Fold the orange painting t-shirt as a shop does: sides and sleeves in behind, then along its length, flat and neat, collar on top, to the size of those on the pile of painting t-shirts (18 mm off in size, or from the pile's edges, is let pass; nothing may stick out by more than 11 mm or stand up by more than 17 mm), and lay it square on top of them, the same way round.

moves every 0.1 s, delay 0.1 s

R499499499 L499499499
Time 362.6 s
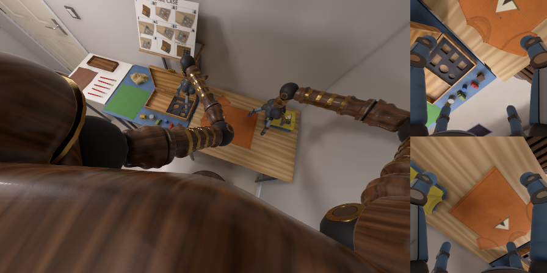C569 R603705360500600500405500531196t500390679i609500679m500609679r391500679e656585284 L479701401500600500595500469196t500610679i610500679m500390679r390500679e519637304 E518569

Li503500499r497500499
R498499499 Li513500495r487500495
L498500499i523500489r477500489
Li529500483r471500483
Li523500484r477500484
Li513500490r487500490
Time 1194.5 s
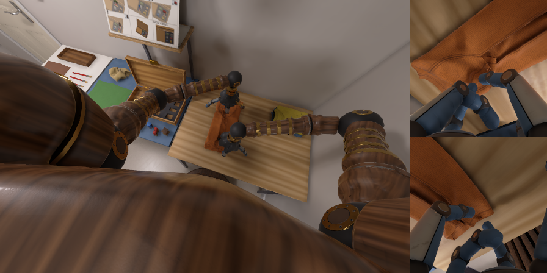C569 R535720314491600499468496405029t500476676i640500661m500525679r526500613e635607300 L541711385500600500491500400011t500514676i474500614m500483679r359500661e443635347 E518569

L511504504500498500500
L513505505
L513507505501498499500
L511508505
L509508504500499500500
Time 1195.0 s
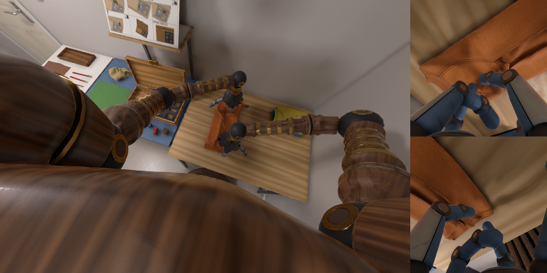C569 R535720314491600499468496405029t500476676i640500661m500525679r526500613e635607300 L548714388500600500494500400011t500514676i474500614m500483679r359500661e451634348 E518569

L506509503500499500500
L502511501501498499500
L498512499e501501499
R499499499 L495513499500499500500e501501499
L492510500500498500500
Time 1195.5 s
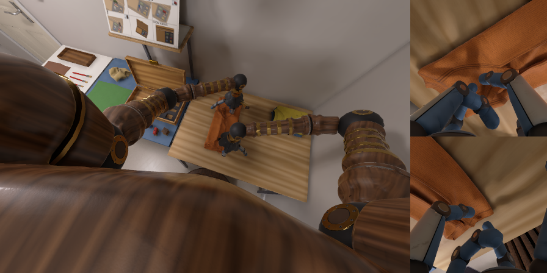C569 R535720314491600499468496405029t500476676i640500661m500525679r526500613e635607300 L550721389500600500496500400011t500514676i474500614m500483679r359500661e454634348 E518569

L491506499
L488502498500499500500
L485501497500499500500
L484501497500498500500
L484500498
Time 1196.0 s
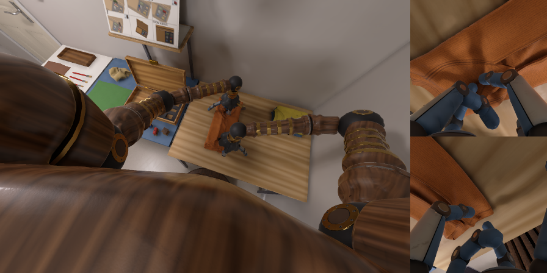C569 R535719314491600499468496405029t500476676i640500661m500525679r526500613e635607300 L544723388501600500499500400011t500514676i474500614m500483679r359500661e450637345 E518569

L484499498500499500500
L485499497500499500500
L485500498500498500500e490501498
L486499498e490500499
L488497498500499500500e492500499
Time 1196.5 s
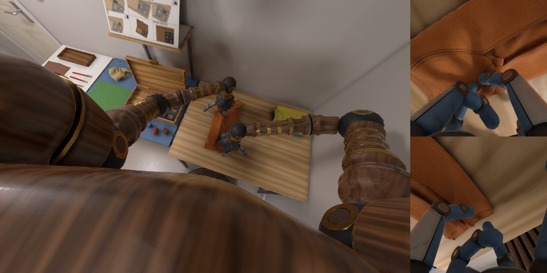C569 R535720314491600499468496405029t500476676i640500661m500525679r526500613e635607300 L535724388501600500502500400011t500514676i474500614m500483679r359500661e442640343 E518569

L489496498500499500500
L490493498500498501500
L492489497
L493488496500499500500
L494489496500499500500
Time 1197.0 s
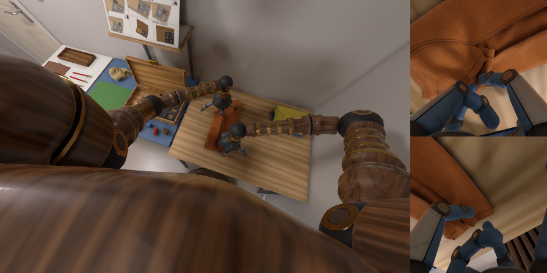C569 R535720314491600499468496405029t500476676i640500661m500525679r526500613e635607300 L530720387500600500504500400011t500514676i474500614m500483679r359500661e437640341 E518569

L495490496
L496490496500499500500
L496489495500498500500
L497489494
L498489494500499500500
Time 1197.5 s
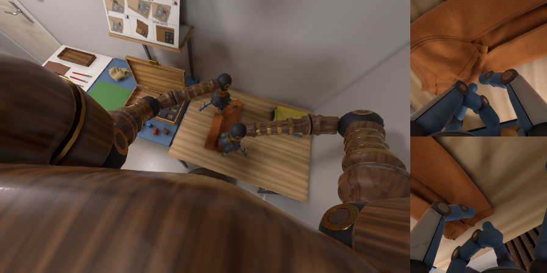C569 R535720314491600499468496405029t500476676i640500661m500525679r526500613e635607300 L528715385501600500507500400011t500514676i474500614m500483679r359500661e433641340 E518569

L497490495e498496504
L498493497
hold
hold
hold
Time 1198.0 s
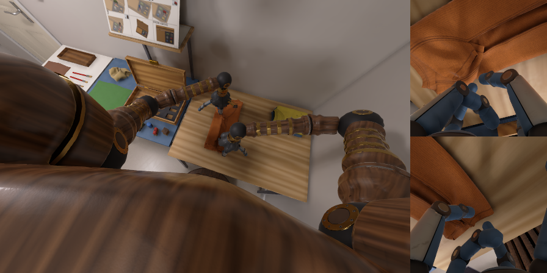C569 R535720314491600499468496405029t500476676i640500661m500525679r526500613e635607300 L527711383501600500508500400011t500514676i474500614m500483679r359500661e431640340 E518569

R500501499 L497497495500502500500
R500504499 L494495490500504500500
R499506498 L491494486500505500500
R499506498 L490494483500506500500
R499506498 L490494481500508500500
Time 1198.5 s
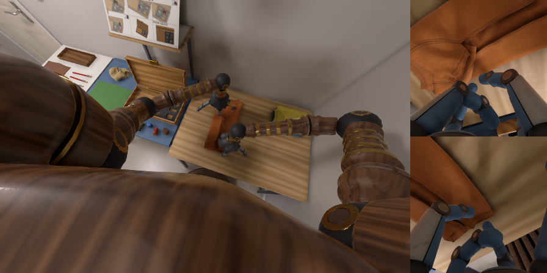C569 R535722314491600499468496405029t500476676i640500661m500525679r526500613e635608300 L524709379501600500502500400011t500514676i474500614m500483679r359500661e428641339 E518569

R500507499 L491495480499508501500
R500508499 L491496480499507501500e490499498
R500507499 L492497481500507500500
R500505498 L493498484500506500500
R500504498 L495499486499505500500
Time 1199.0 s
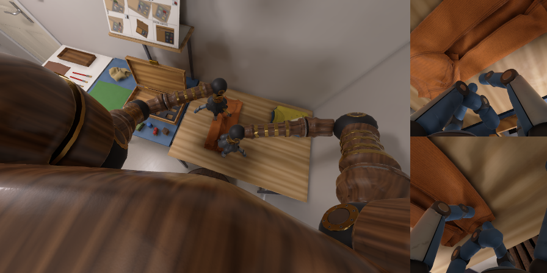C569 R535726314491600499468496405029t500476676i640500661m500525679r526500613e634610299 L520707369501600501487501401011t500514676i474500614m500483679r359500661e421642336 E518569

L497499492
hold
L500500499
hold
hold
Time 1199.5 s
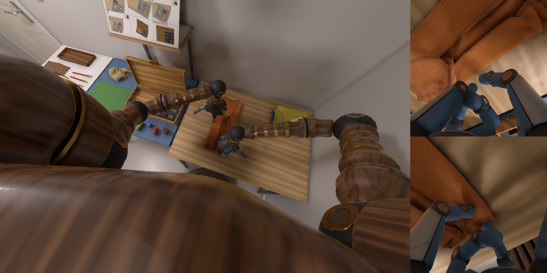C569 R535727313491600499468496405029t500476676i640500661m500525679r526500613e633610299 L519707367501600500484500401011t500514676i474500614m500483679r359500661e419642334 E518569

R499500499
R499501499
R499502499
R500502499
R500502499
R500502499
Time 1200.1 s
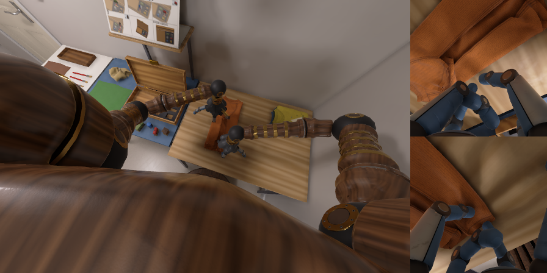C569 R535727313491600499468496405029t500476676i640500661m500525679r526500613e633611299 L519707367501600500484500401011t500514676i474500614m500483679r359500661e419642334 E518569

hold
hold
R500502500
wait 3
R500501499
hold
hold
Rt500505503m500495500
hold
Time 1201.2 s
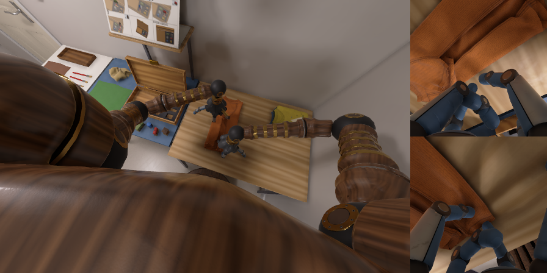C569 R535728313491600499468496405028t500477676i640500661m500524679r526500613e633611299 L519707367501600500484500401011t500514676i474500614m500483679r359500661e419642334 E518569

Rt500505503m500495500
R500502499t500507500m500495499
Rt500510498m500495500
Rt500512496m500495500
Rm500495499
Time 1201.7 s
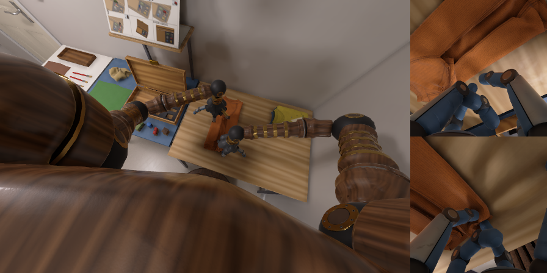C569 R535728314491600499468496405007t500490678i640500661m500516678r526500613e633611299 L519707367501600500484500401011t500514676i474500614m500483679r359500661e419642334 E518569

Rm500495499
Rm500494499
hold
Rm500493498
Rm500492497
Lt500510501m500495500
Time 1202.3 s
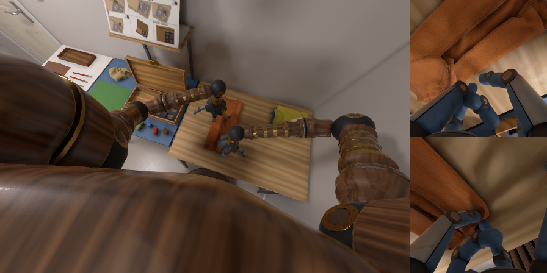C569 R535727313491600499469496405001t500492677i640500661m500513679r526500613e633611299 L519707367501600500484500401011t500514676i474500614m500483679r359500661e419642335 E518569

R501502500501500500500
Rt500505497 Lt500510501m500495500
Lt500505500m500495500
Lt500503499m500495500
Lt500501499m500495500
